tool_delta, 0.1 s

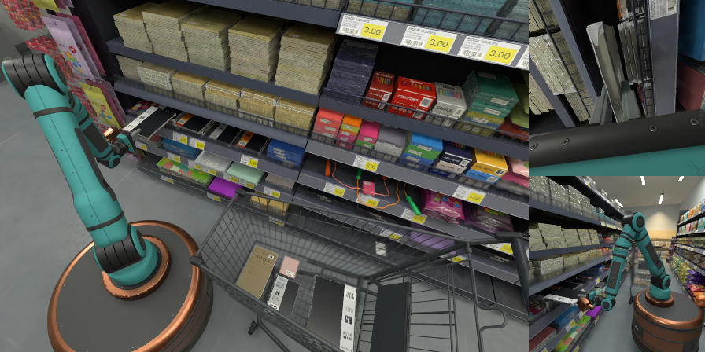R -660 903 1054, 38 0 93, 0 100 0, 14. Base. Camera 1497, 3 76 64, 100 -4 0

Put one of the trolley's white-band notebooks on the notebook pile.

R501499559502500501486 B500500500
